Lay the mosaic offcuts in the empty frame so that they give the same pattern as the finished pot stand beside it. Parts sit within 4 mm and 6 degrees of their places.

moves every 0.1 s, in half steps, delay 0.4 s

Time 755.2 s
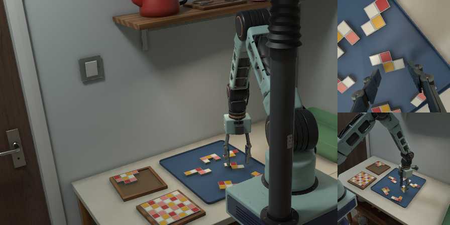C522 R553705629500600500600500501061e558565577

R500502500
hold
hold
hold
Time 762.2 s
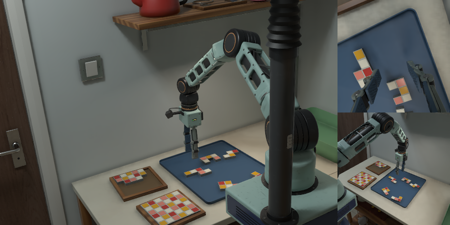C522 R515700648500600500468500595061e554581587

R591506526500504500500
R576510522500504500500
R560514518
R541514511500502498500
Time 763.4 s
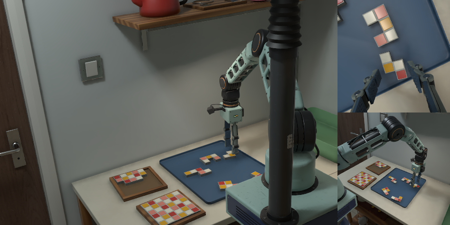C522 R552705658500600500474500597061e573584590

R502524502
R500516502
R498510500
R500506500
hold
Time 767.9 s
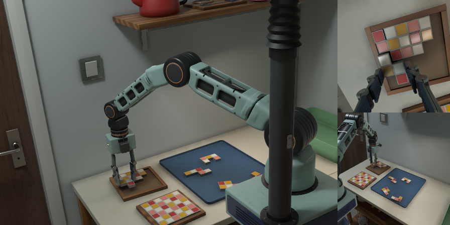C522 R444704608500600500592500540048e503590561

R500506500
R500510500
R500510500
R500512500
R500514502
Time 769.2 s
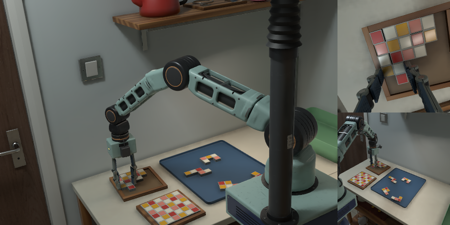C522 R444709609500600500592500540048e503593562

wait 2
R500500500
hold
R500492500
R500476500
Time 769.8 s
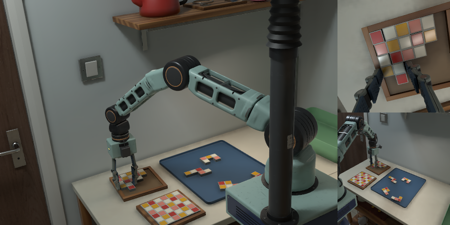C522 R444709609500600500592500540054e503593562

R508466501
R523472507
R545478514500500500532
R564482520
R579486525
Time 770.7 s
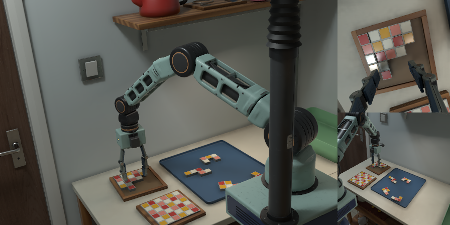C522 R455701612500600501592500540073e508583563

R595498529
R593500528
R593504528
R587508526
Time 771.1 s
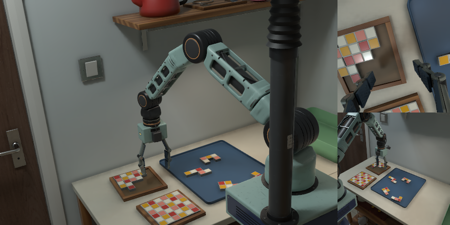C522 R476700618500600500592500540086e519575566

R579510525
R564514519
R547516514
R527516508
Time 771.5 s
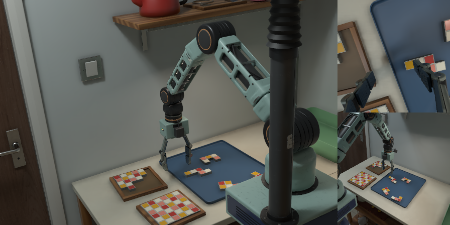C522 R496701624500600500591500541086e529570570

R512514504
hold
hold
R498500500
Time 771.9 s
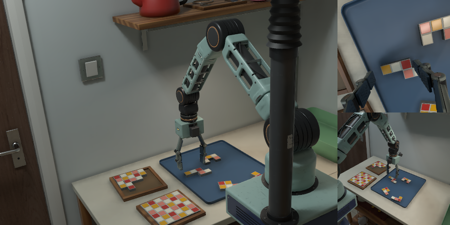C522 R509704628500600500591500541086e536570574

hold
hold
R500512502500498500500
R500524502
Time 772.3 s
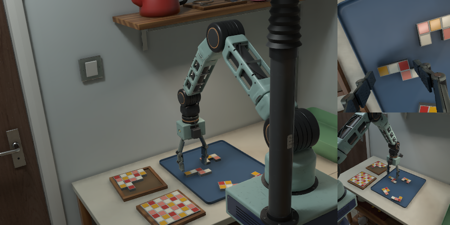C522 R509705628500600500591500541086e537571575

R500526502
R500518500
R500510500
R500506500500500500477
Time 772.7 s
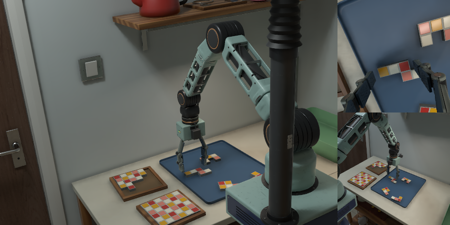C522 R509707628500600500591500542086e536571575

hold
hold
hold
hold
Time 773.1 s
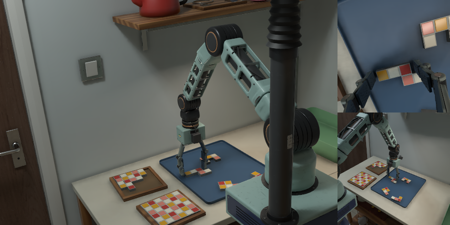C522 R509710628500600500591500542086e536574577

hold
R500496500500500500490
R500482500
R496468499500502500500
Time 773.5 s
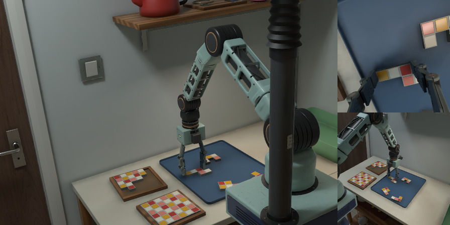C522 R509711628500600500591500542073e536574577

R484464500500516500500
R467468502500534500500
R447474505500556500500
R429478507500574500500
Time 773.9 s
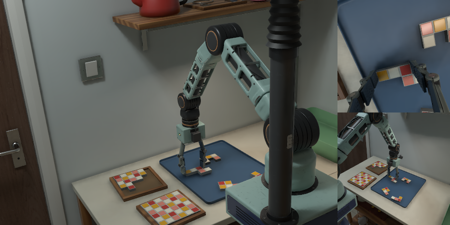C522 R509708628500600500591500541073e536573577

R416484507498588500500
R410492508500594500500
R408500510500596500500
R410504508500596500500
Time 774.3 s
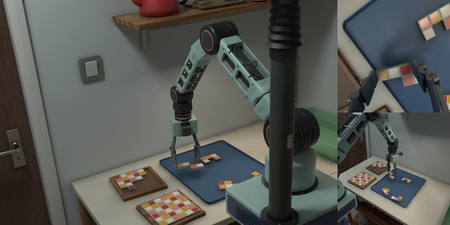C522 R500701629500600500599500511073e532571573

R418510507500586500500
R429512507502576500500
R449516505502558500500
R463516503502540502500
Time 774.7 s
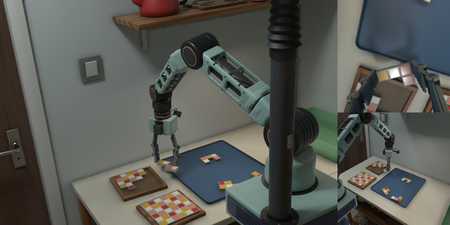C522 R479700631500600499578499437073e514582567

R482514502500520502500
R496510501500508500500
hold
R500502500
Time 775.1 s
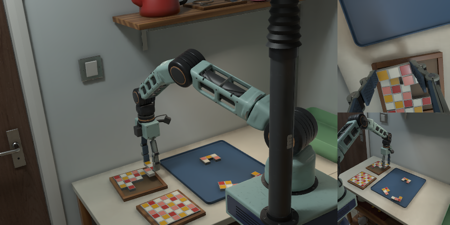C522 R466703632500600500543500410073e506592565

hold
hold
R500504498500498500500
R500508498
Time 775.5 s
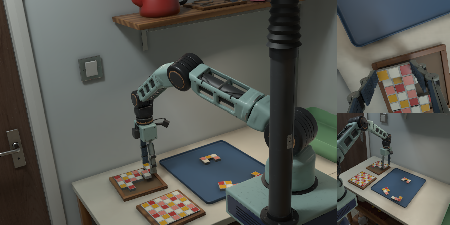C522 R466705632500600500540500408073e506594566

R500510498
R500510498
R500512498
R500514500
R500512502
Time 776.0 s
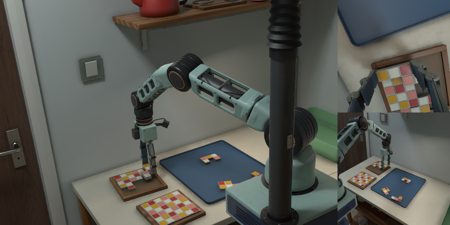C522 R466706632500600500541500409073e505594566

R500506502
hold
R500502500
hold
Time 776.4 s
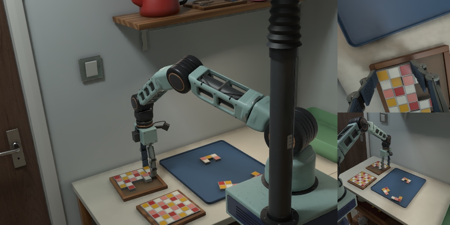C522 R466708632501600500541500409073e505596566

hold
R500502500500500500510
R500502500500500500506
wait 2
R500492500
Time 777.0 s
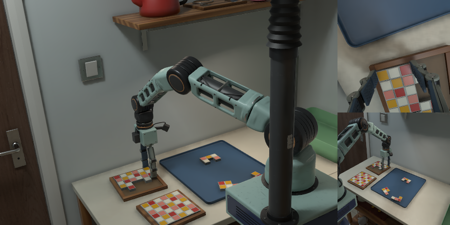C522 R466709632500600500541500409073e505596566

R500476500
R508466497
R524470489500502500500
R543478479500506500482
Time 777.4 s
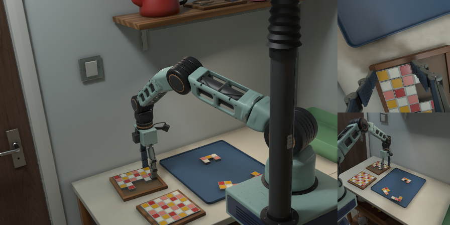C522 R466709632501600500541500409079e505596566

R562480472500510500500
R577484466500512500500
R586490461500512500500
R592496460498512500500
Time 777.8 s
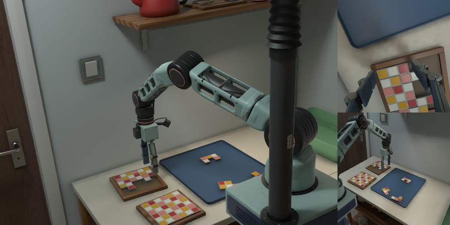C522 R469703630500600500540500408079e507587564

R594498458498512498500
R592498458498512498500
R592498458498514498500
R592500460498514498500
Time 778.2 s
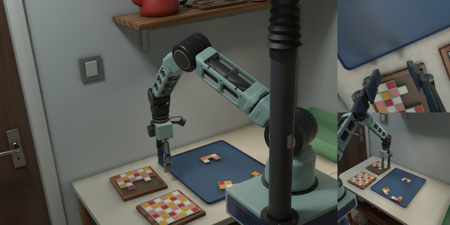C522 R486701623499600501531501405061e514573560

R592500460500512498500
R592500458500512500500
R594502458498514500500
R588506461498512498500
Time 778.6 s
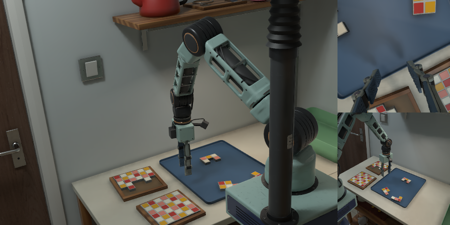C522 R503700615500600500523501403061e519565558

R577510466498510498500
R560512472498508498500
R547514480500506500500
R528514488500504500500
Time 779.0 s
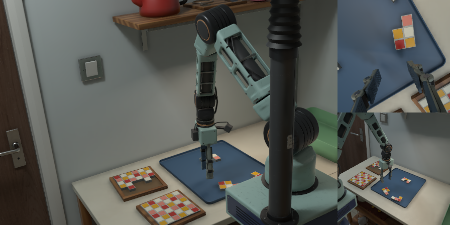C522 R524700606499600501513501401061e529557557

R513512494
R502508498
hold
hold
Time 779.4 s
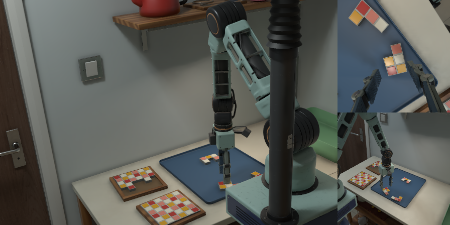C522 R537703600500600501507501400061e536555559

hold
R498514502
R498524502
R498524502
R500518502
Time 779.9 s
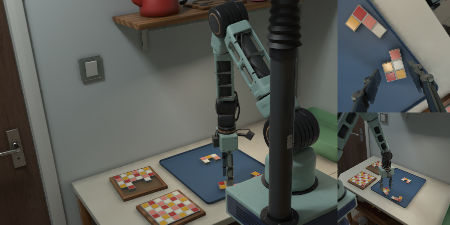C522 R539705599500600500506500400061e537556561

R500510500
R500504500500500500477
hold
hold
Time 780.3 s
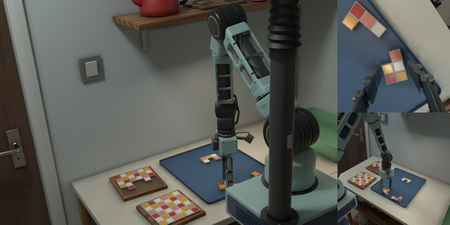C522 R538709599500600500507500400061e537559564

hold
hold
hold
R500498498500500500490
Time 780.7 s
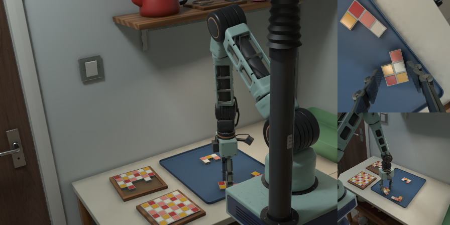C522 R539710599500600500507500400049e536559565

R500484498
R498470500500498500500
R483464504500486500500
R465468507500472500500
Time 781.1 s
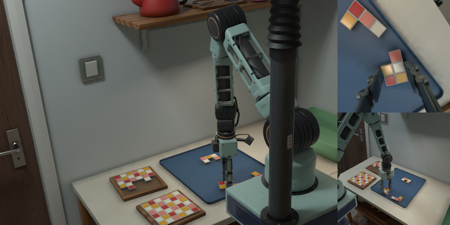C522 R539710599500600500507500400048e537559564

R440474512500454498500
R421478516500438500500
R409484518500428500500e483506494
R403490519500422500500
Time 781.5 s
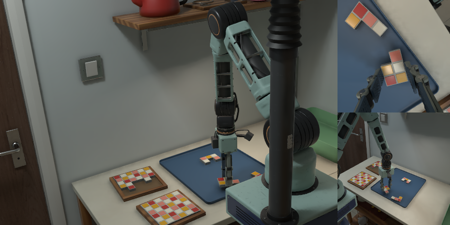C522 R537705599500600500511500401048e536556561

R399496519500420502500
R399500519500420502500
R401500519502422502500
R401500517502422502500
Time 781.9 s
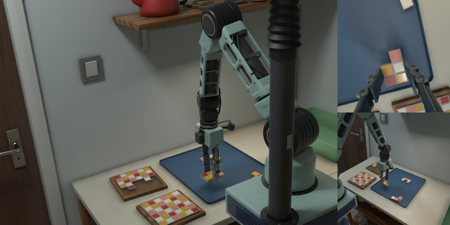C522 R519700603501600500557500418048e530556557

R401502517500420502500
R403506519500422502500
R411510519500430502500
R422512514502438502500
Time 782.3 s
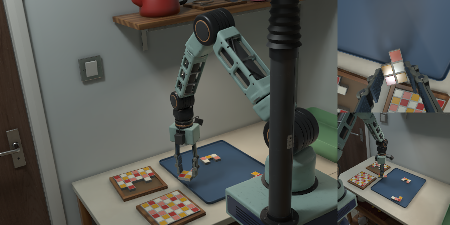C522 R500699607501600500591500459048e526561559

R442514511502452502500
R461516507502468502500
R479514505500484502500
R494510501
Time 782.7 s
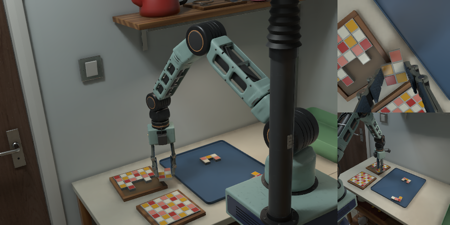C522 R479701611501600500599499515048e521570564

hold
hold
hold
R502504498
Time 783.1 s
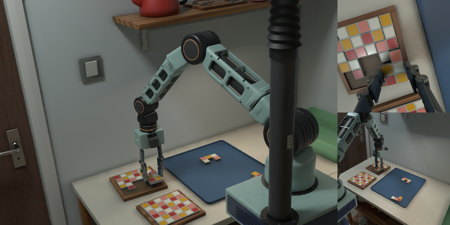C522 R470704612500600500592500540048e517576566

R502508498
R502512498
R500512500
R500514500
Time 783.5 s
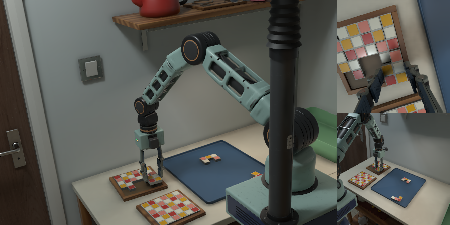C522 R470705612500600500592500540048e517577567

R500514500
R500510500
R500506500
hold
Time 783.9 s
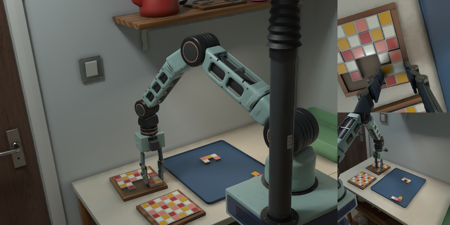C522 R470707612500600500592500540048e517578567

hold
R500502500500500500510
R500502500500500500506
hold
hold
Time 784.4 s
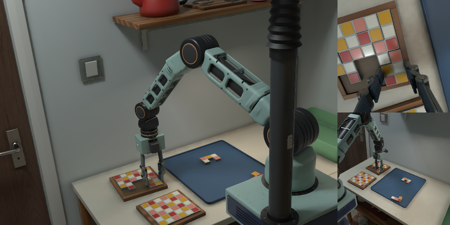C522 R470709612500600500592500540048e516579567

R500492500
R500478500
R507468505
R520472515
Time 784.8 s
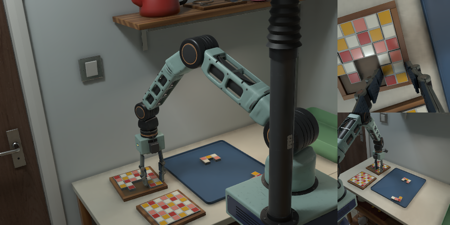C522 R470709612500600500592500540054e516579567

R539480529500500500532
R557484542
R570486552
R580490555
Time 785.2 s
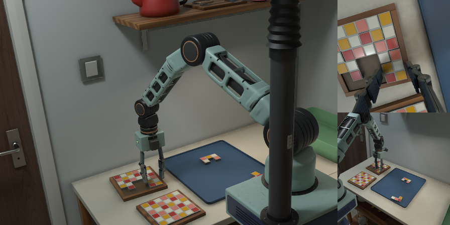C522 R471705612500600500592500540054e518576567

R581496557
R583498559
R585500560
R585500560
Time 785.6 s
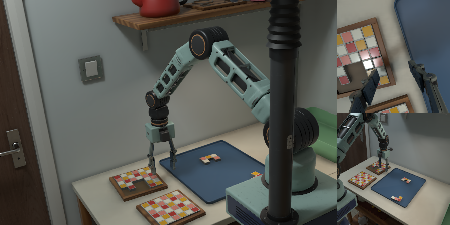C522 R484701622500600500592500540081e527573571

R583500559
R581504559
R577508557
R572510552502498500500
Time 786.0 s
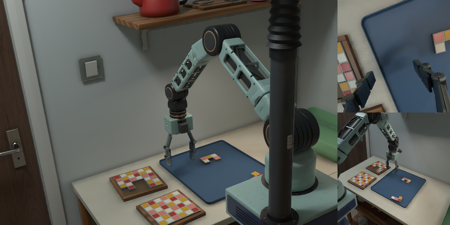C522 R500701633500600500592500540086e535574576

R557514540
R541518528
R524518517
R511512509
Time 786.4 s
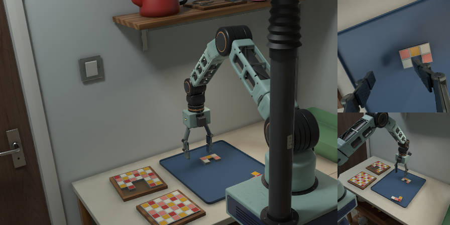C522 R520701647500600500591500540086e547578584

R502506502
hold
hold
hold
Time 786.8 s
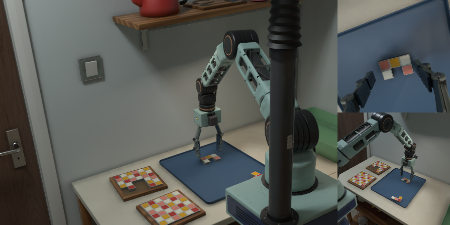C522 R528705652499600500591500541086e550582586

R502512500
R504522501
R504524501
R502516500
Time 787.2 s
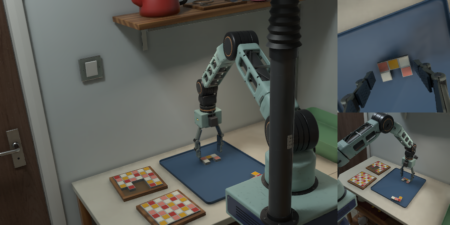C522 R528705652500600500591500541086e550582586

R500510500
R500506500500500500477
hold
hold
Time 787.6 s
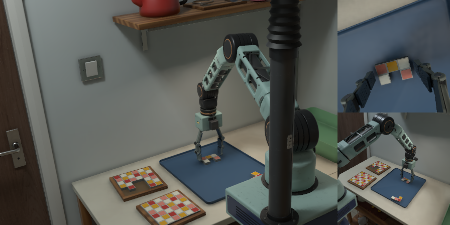C522 R528709653500600500591500541086e550584587

hold
hold
hold
R500496500500500500490
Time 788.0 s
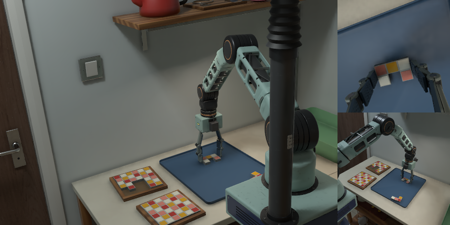C522 R528711653500600500591500541073e550585588

R500482500
R498468498500498500500
R487464490500486500500
R472468482500468498500
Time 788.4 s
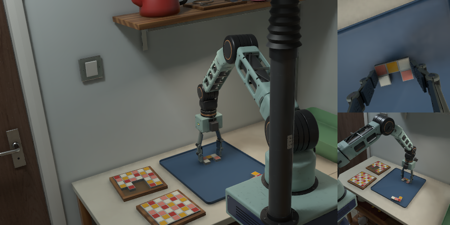C522 R528710653500600500591500541073e550585588

R454474470500448498500
R441478460500432500500
R432484453500420500500
R426490450500414500500
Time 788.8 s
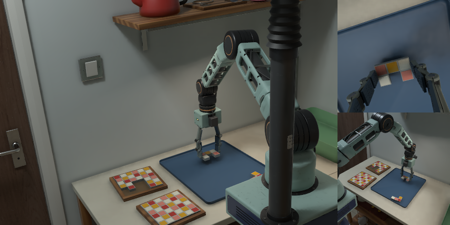C522 R527704651500600500588500548073e550581586

R424496450498412500500
R424498450498412500500
R422500447500412502500
R424500448500412502500
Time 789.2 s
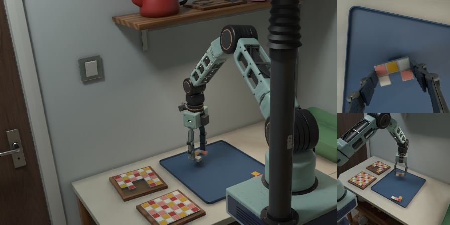C522 R513700642500600501551499586073e548576583

R426500448500412502500
R424500450500412500500
R424500448502412500500
R424498450502412502500
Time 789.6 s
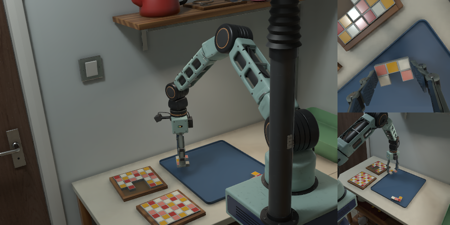C522 R497700631500600500487500599073e544575581

R424498448500412502500
R424500448500412502500
R424504448500412502500
R426504450502412502500
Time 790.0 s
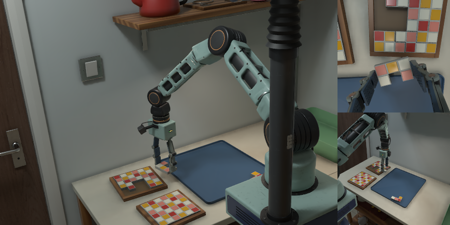C522 R480700620500600500429500570073e538577580

R431508455502420500500
R441512460502432500500
R456516470500448502500e477534505
R470516480500464502500
